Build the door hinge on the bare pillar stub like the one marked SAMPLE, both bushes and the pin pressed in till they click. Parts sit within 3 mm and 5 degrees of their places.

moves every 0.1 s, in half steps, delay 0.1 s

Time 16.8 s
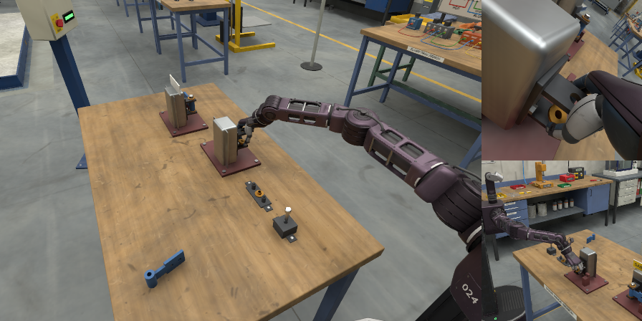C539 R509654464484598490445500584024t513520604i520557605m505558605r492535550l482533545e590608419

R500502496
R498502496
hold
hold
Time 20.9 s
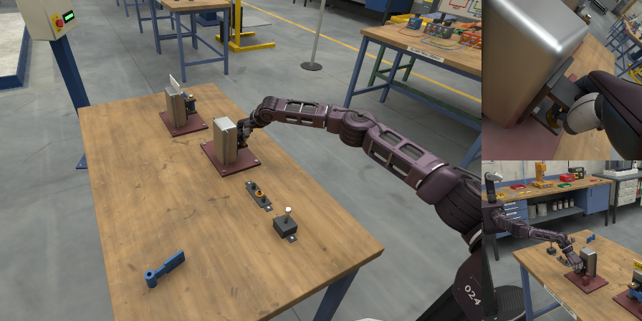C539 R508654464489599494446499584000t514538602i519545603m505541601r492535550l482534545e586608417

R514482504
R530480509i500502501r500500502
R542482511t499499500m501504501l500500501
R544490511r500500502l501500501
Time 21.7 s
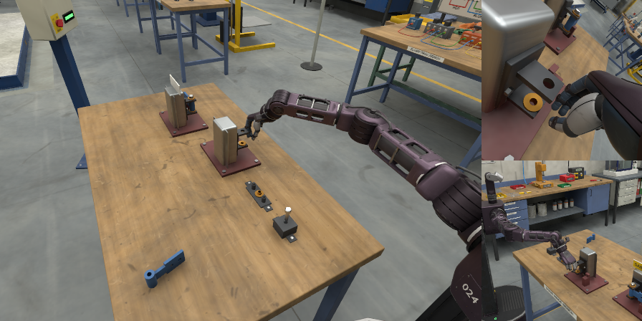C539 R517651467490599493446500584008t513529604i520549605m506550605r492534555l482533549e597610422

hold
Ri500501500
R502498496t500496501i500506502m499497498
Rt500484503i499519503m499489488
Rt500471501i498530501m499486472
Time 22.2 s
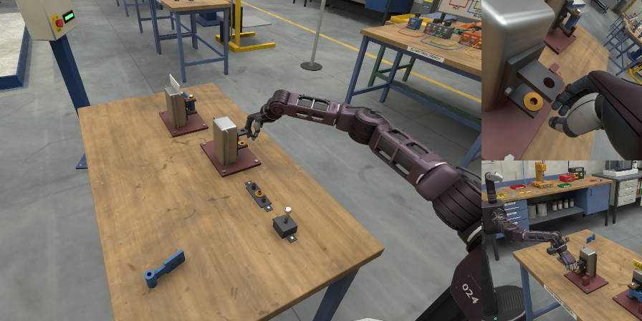C539 R517651467490599493446500584009t513528604i520551606m505549605r492534555l482533550e597610422

Rt500467498i495531497m499491466
Rt500475497i495521496m500498473
Ri495510497m501500487
Rm501500495
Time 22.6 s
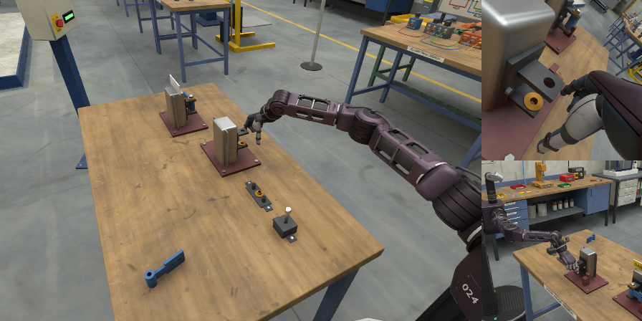C539 R517651467490599493446500584053t513495605i516585605m504536569r492534555l482533550e597610422

Rm501500497
R504498496502498500500t500504501i499495501
R514498484508490496500t500516501i500489501
R527496471514480494500i500488501
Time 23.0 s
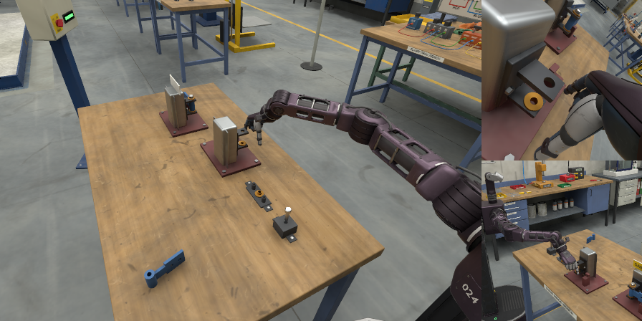C539 R518651467490599494445500584058t513491604i513587604m505536563r492534555l482533550e597610422

R535496461520474495500t500511500i500488500
R539496457522472493500t500510500i500488500
R537496455522472491500t500513500i500488500
R533498455522470491500t500512500i500488500
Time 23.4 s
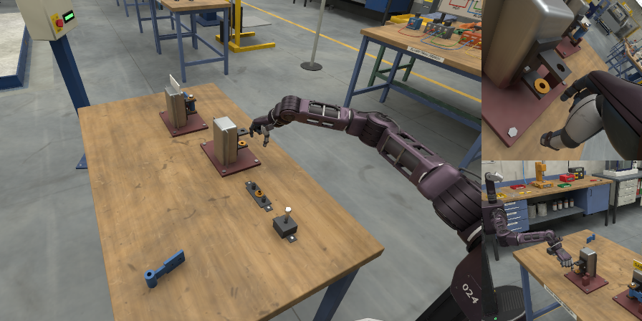C539 R524651461494600506432492573034t513507605i513571605m505536562r492534555l482533550e609616426

R527500453522470493500t500509500i500489500e542532503
R521504453522472493500t500507500i500495500
R515506450520472491500t500503500i500496500
R512508448522470491500t500503499i500495499
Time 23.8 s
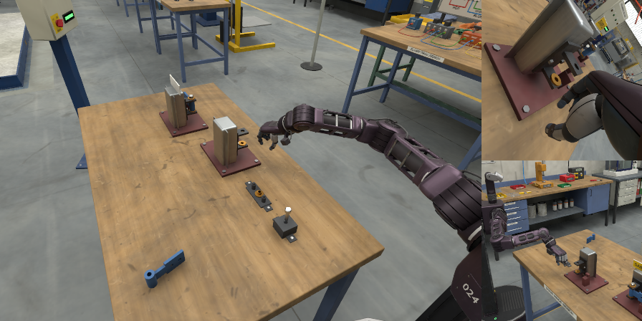C539 R530650452497598522418485555014t513520605i513558606m505536562r492534555l482533550e617622427

R504508446522470491500t501512496i502485496m500500498r500500498l500500499
R500510446522472491500t500506499i500495499m500501500r500500499l501500500
R494512444520472491500t501511497i501491497m500500498r500500498l500500498
R492514442520470493500t499494502i498508502m500500501r500500501l500500501
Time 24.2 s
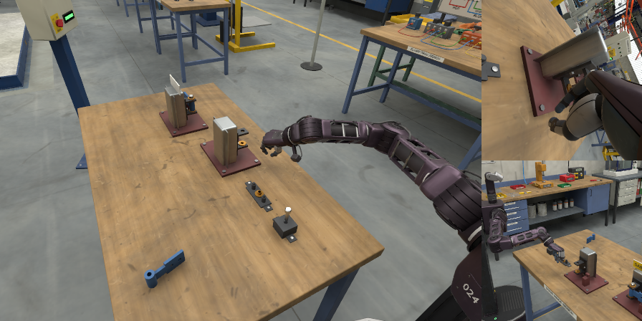C539 R531652442497593537407484534000t513529603i514547603m506536561r492534554l482533549e621623427

R490514442522470493500i499508502l500500501
R490512444522472493500e488496500
R490514444522472493500e488500500
R490514444522470493500
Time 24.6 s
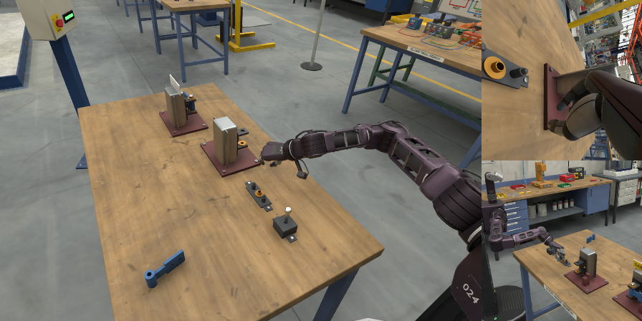C539 R529655430493586550402486512009t512524604i513555605m506536562r492534555l482533550e619622427

R492512444522470491500
R492514444522472491500
R492514444522472493500
R492514446522472493500
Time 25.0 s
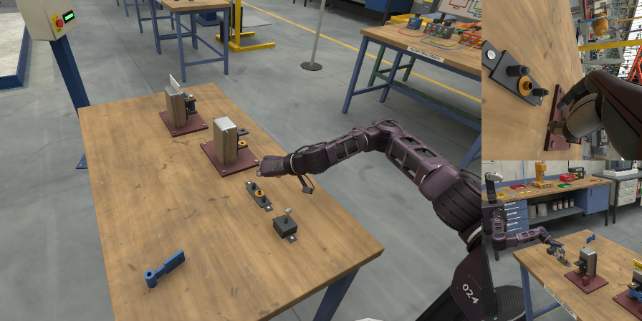C539 R527657419487577562401492489010t512523605i513555605m506536562r492534555l482533550e615620427

R493512452518474493500
R495508462514480494500
R497504476508488496500
hold
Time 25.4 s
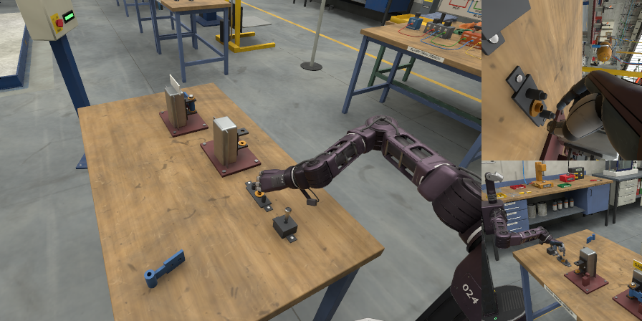C539 R525660410478569569405499470010t512523605i513555605m506536562r492534555l482533550e610617426

R500500498
hold
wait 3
R498500500
hold
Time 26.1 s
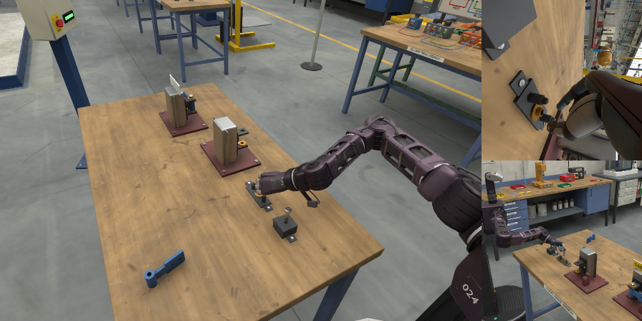C539 R525660409477569569405500469010t512523605i513555605m506536562r492534555l482533550e609617426

hold
hold
R496516502
R492532508502502502500
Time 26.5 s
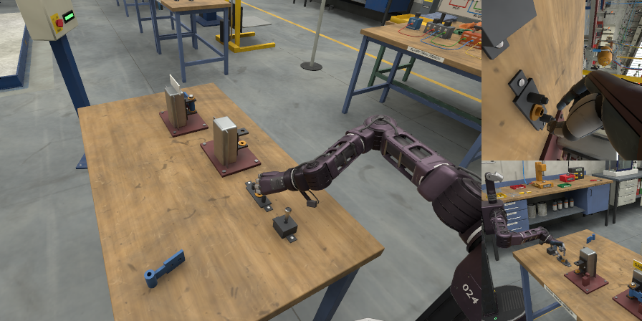C539 R524660409477569569405500469010t512523605i513555605m506536562r492534555l482533550e609617426

R492532508
R496524506
R498516502
R500512502
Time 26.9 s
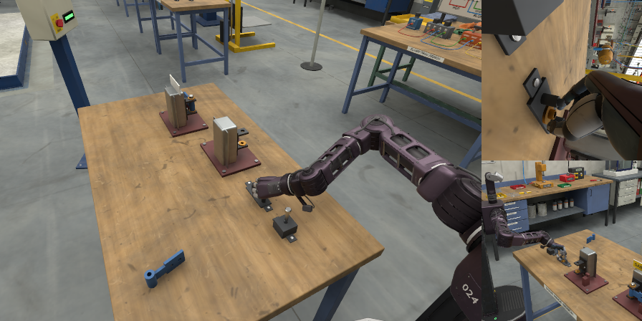C539 R523667411478568570405500470010t512523605i513555605m506536562r492534555l482533550e607617425

R500506500
hold
hold
Rt500506500i500495500
hold
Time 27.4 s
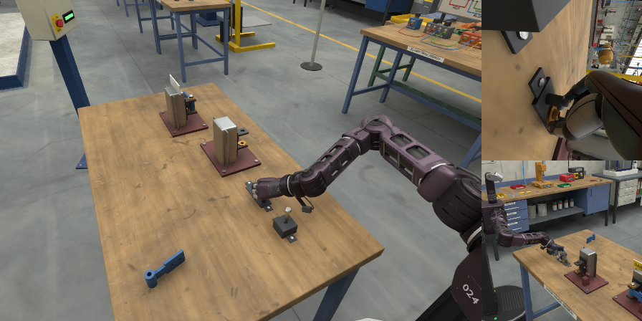C539 R523668411477568570405500470010t512523605i513555605m506536562r492534555l482533550e607617425

Rt501506500i501495500
Ri501496499
Rt501507498i501492498m500500498r500500498l500500498
Ri501493498m500500497
R502494500498500500500i501492498r500500497l501500498
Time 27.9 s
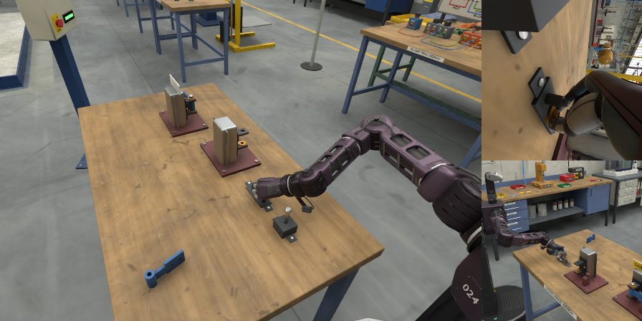C539 R523668411477568570405500470004t512528605i513552606m506536562r492534555l482533550e607617425

R504482500492502500500m500500497l501500498
R508474504480508501500t501505499i501494499r500500498
R514476510460518505500t501504499m500500498r500501498
R520480517444524508500l500501499
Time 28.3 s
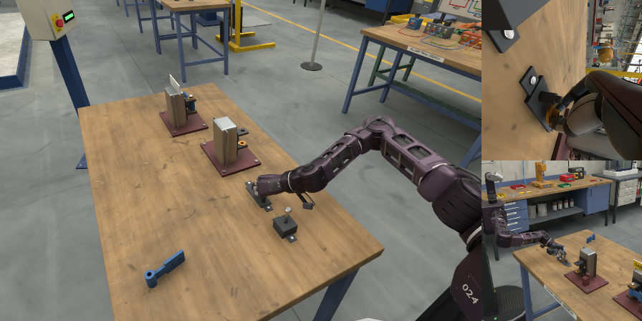C539 R524665412479573566404497472003t512528604i513551606m506537558r492534552l483533547e610617426

R525482521434528508500
R527482521430528508500i501495498
R527482521430528510500
R525490523430530510500
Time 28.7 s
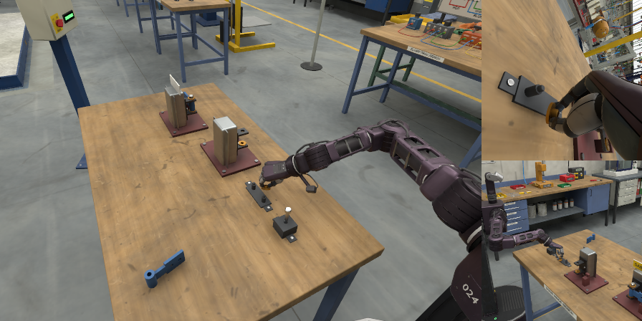C539 R529662415483594531401484495003t512528605i513551606m506537557r492535551l482534546e622621427

R525500523428530510500
R527508521428528510500
R527514519428528510500e548532489
R527518519430528508500e544542485
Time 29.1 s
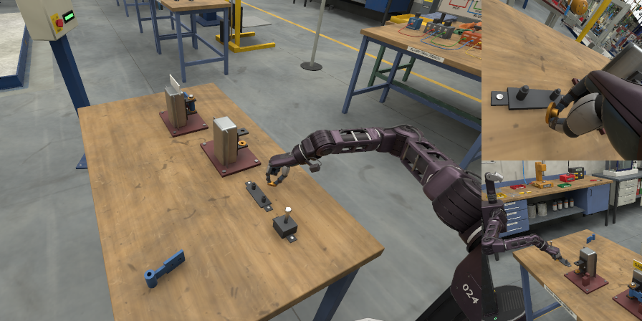C539 R534662418478596484405482525003t512528605i514550605m506537557r492535551l482534546e633626426

R525518519432528508500
R524518515442524508500
R518516511458518505500
R514516508474510503500
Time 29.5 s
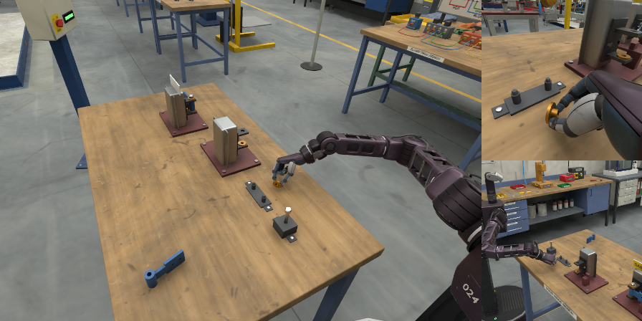C539 R539665421465577447413495549003t512528605i514550605m506537557r492535551l482534546e641634423

R510516508490504500500
R510516510502500498500
R510512512508500494500
R508506510
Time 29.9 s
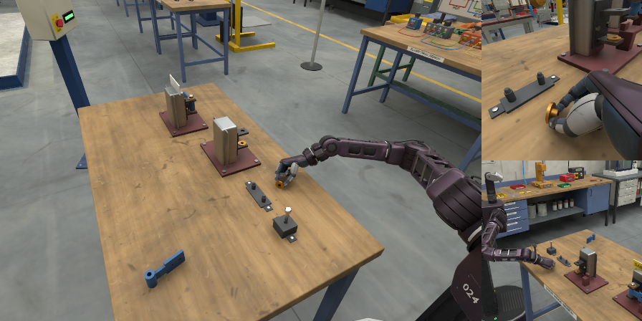C539 R542668423462571440416500554003t512528605i514550605m506537557r492535551l482534546e644637422

R502502504504500498500
R500500500
hold
hold
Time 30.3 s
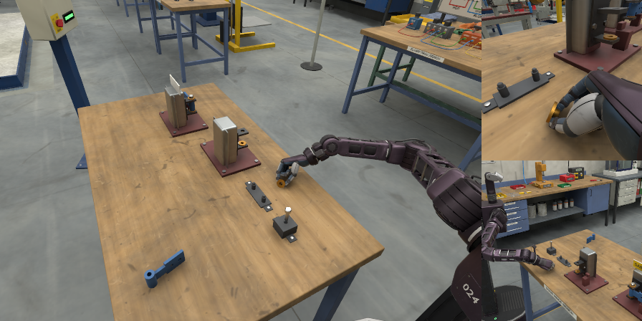C539 R543669425463573443416499554003t512528605i514550605m506537557r492535551l482534546e644636422

Rt500503499i500498499
Rt500499500i500499500
Rt500498500i500502500
Rt500496500i500504500
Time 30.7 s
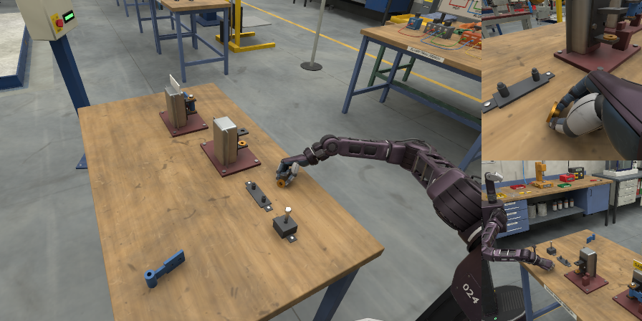C539 R543669425463573443416499554003t512528604i513551605m506537557r492535551l482534546e644636422

Rt501489500i500511500m500500501r500500501l500500501
Rm500500502r500499502
Rt500493500i499507500m500501503r500498503l500500501
Rm500500504l500500501
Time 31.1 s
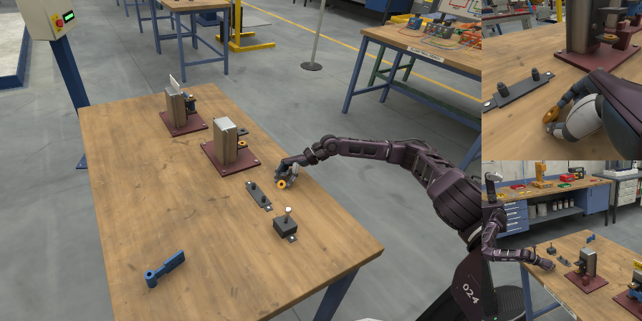C539 R543669425463573443416499554017t513519605i513560605m506537558r492535552l482534547e644636422

Rr500500502l500500501
Rl500500501
R500492500504500498500r500500501l500500501
R504480504508500494500r500500501l500500501
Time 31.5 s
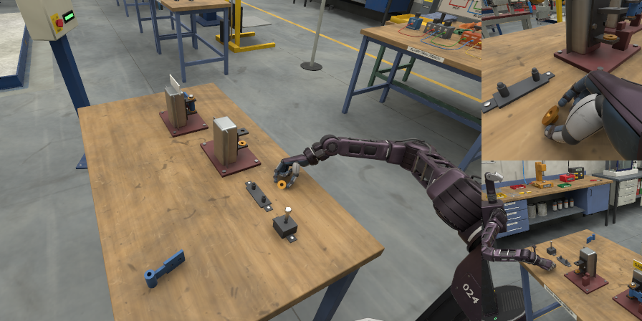C539 R543669425463573443416499554021t512516605i513562605m506537562r492534554l482534548e644636422

R502468502522500485500l500500501e494466512
R496462492541500473500l500499502e481448517
R493462482551500467500e467444519
R491464480553500468500e453452517
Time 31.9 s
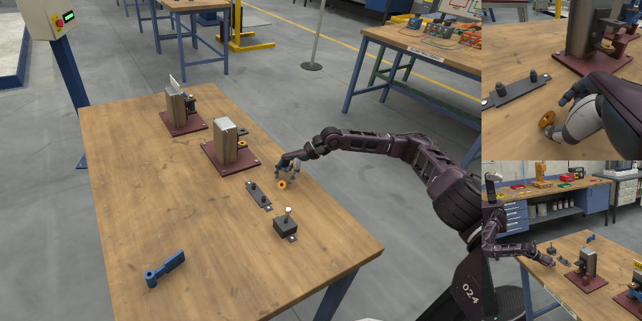C539 R543664426472585455415500553021t512516605i512562605m506537562r492534555l482533549e643630424

R491470482545500471500e450464513
R492478488533500479500
R496488492520500489500
hold
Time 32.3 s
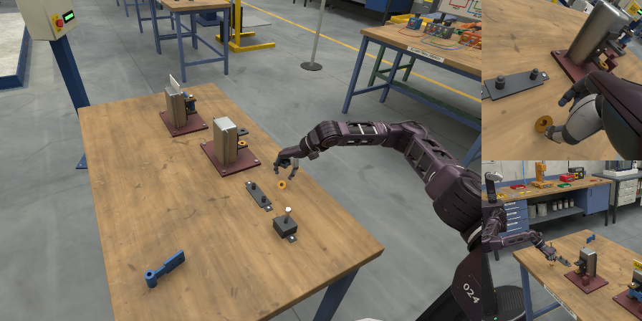C539 R542658424490598485416500554021t512516605i512562605m506537562r492534555l482533550e634621427

hold
hold
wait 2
R498500496
hold
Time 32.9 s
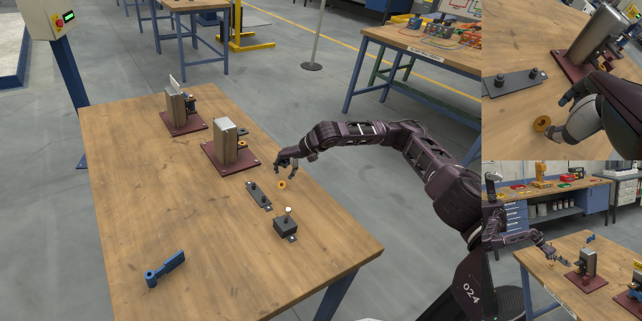C539 R542658424492599488416499554021t512516605i512562605m506537562r492534555l482533550e633621427

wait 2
Ri500501500m499500501
Rt500494501i501508501m499501510
Rt500485501i503517501m498511528
Rt500477499i505519500m498537539
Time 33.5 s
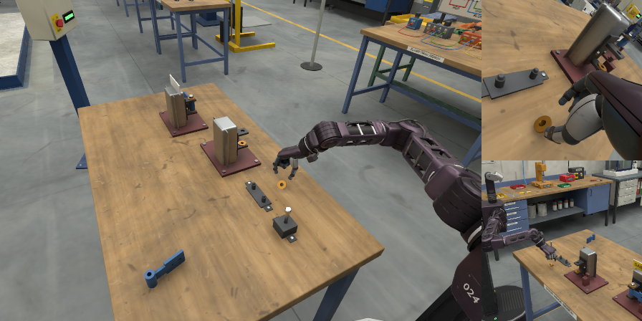C539 R542658423492599488416499554026t512513605i513567606m505536568r492534555l482533550e633621427

Rt501479498i505516499m500548532
Ri505511498m502541514
Rm502522502
hold
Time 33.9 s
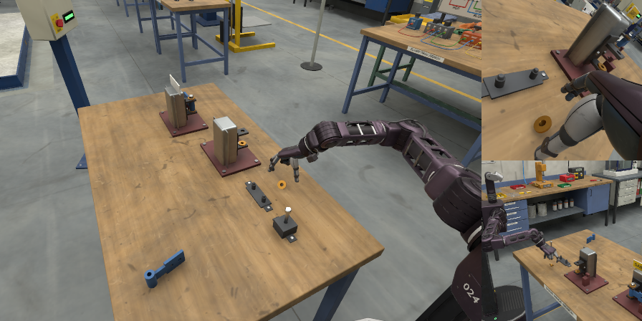C539 R542658423492599488416499554081t513490603i519588605m505585606r492534555l482533550e633621427

hold
R506506506t499516501i500488501m500489499
R510512512
R508510510t500514501i500488500m500489500
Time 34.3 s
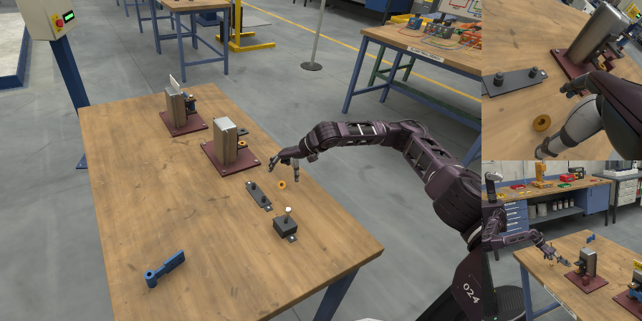C539 R543659424492599488416499554072t513498605i520581606m505583605r492534555l482533550e633621427

Rt500511500i500490500m500488501
Rt500506500i500489500m500488500
Rt500505500i500491500m500489500
R498500498t500504500i500496500
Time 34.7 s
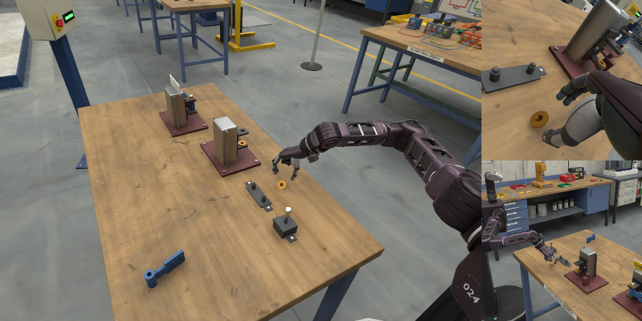C539 R544660425492599488416499554045t513510605i520568606m505568605r492534555l482533550e634621427

R486508502500500498500i500498500
R472516505t500505499i500496499m500497499l500500499
R470520505500498498500t500501500i500499500m501500500
R478518503m500501500
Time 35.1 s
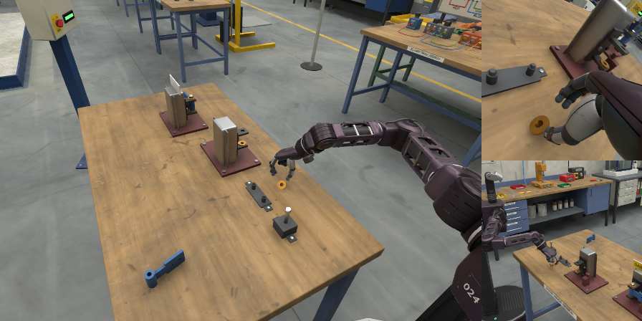C539 R540662426493599488415500553035t513515604i520563605m505563605r492534555l482533550e631620427

R492512502t500499500l501500500
R502506504
R506506506
R506506508
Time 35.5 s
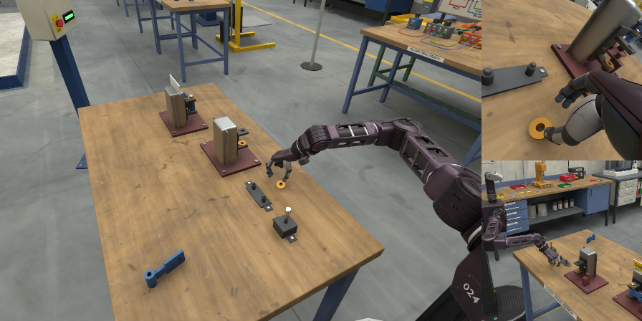C539 R539664428493599488415501553037t513514604i520564606m505564605r492534555l482533550e629620427

R508506508
R508504506
R506502504
R504498504
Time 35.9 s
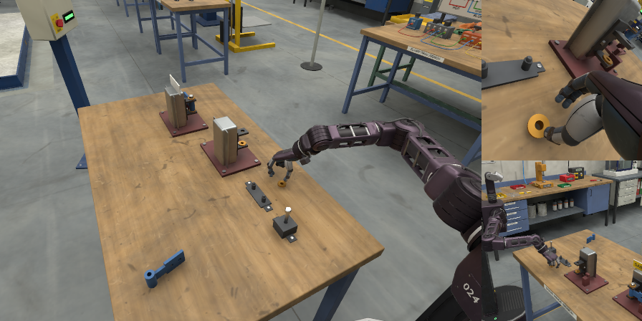C539 R540666430493599488415501553037t513514604i520564606m505564605r492534555l483533550e631620427

R508488496
R516478484
R523478477
R527486475
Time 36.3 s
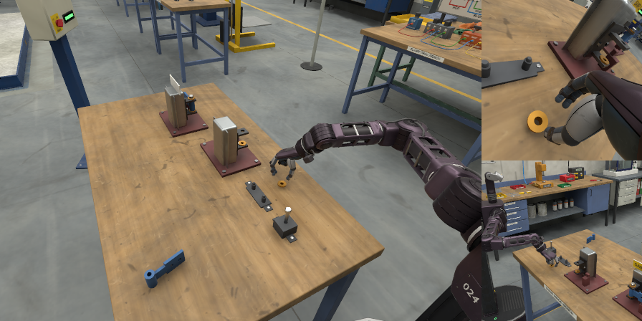C539 R543663428493599488415500553037t513514604i520564606m505564605r492534555l483533550e633620427

R519492483
R506496490
hold
hold
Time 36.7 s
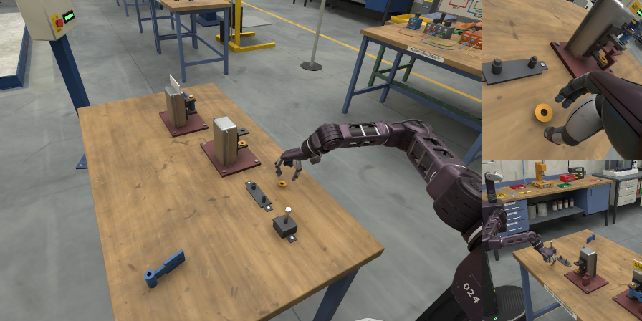C539 R546661426493599488415500553037t513514604i520564606m505564605r492534555l483533550e636620427

R488514492508500496500e482500503
R480526485514500492500e468496505
R480528485510500492500e466498503
R488520492506502496500
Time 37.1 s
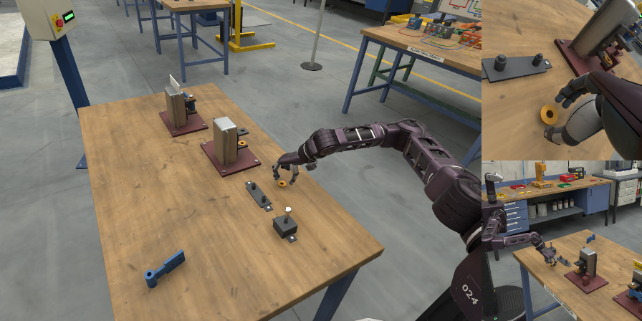C539 R543665424497600494415500553037t513514604i520564606m505564605r492534555l483533550e633620427

R496518496
R498514496
R500508498
R500504498
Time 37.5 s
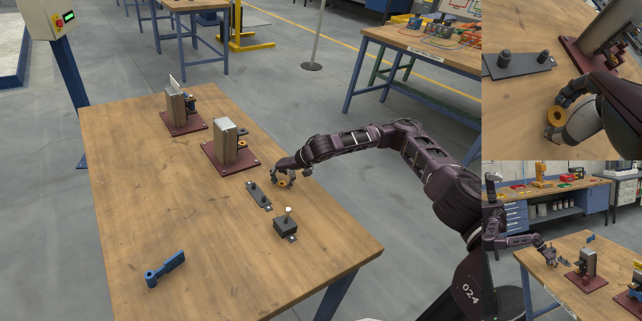C539 R542669424498600496416500554037t513514604i520564606m505564605r492534555l483533550e630620427

hold
hold
Rt500505500i500494500m500495500
hold
Rt500505500i500494500m500495500
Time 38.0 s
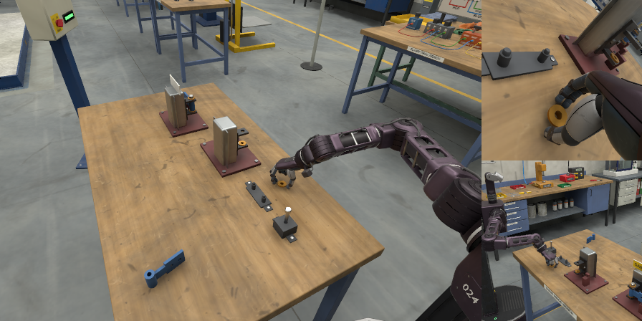C539 R542669424498600496416500554035t513515604i520563606m505563605r492534555l483533550e630620427

Rt500504500m500496500
Rt500502500i500498500m500499500
Rt500505499i499496499m500498499r500500498l500500498
R500496498m500498499
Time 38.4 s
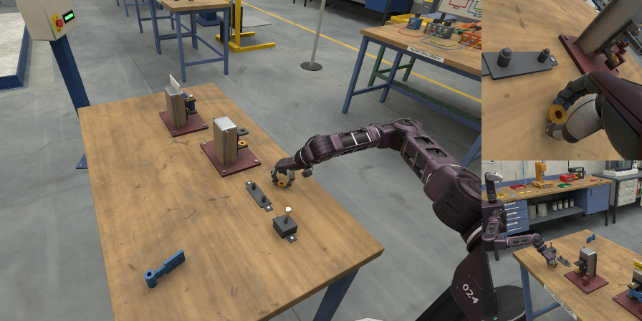C539 R542669424498600496416500554026t513520605i520557606m505559605r492534555l483533550e630620427

R498484502t500506499i500496499m500496499r500500497l500500498
R496470508500502500500l500500498
R491454526498508502500r500500498
R485442546496514504500r499501498l500501498
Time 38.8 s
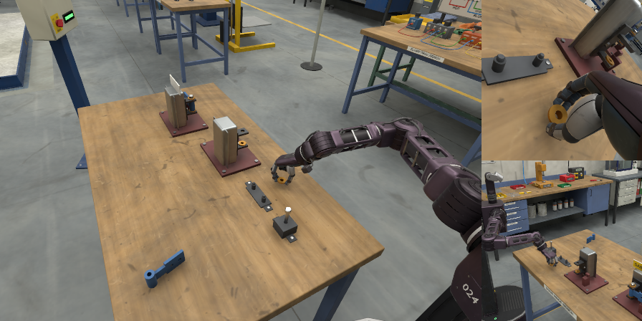C539 R542665425497600496416500555024t513520604i520556605m505558605r492533552l482533547e630619427

R478426565496520506500
R474416575496524506500
R470414577496524504500
R466418577496524504500e450472501
